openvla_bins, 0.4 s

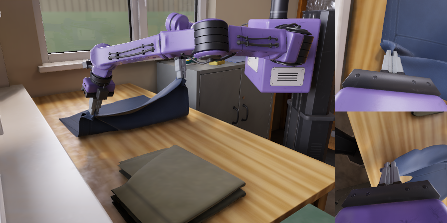R 54 -143 1061, 8 100 -5, -86 4 -51, 4. L -260 -6 944, -32 77 55, 80 -9 59, 5. Base. Camera 1188, -2 -94 -33

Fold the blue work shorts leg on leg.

112 95 142 111 132 125 15 119 110 136 122 125 130 12 128 128 128
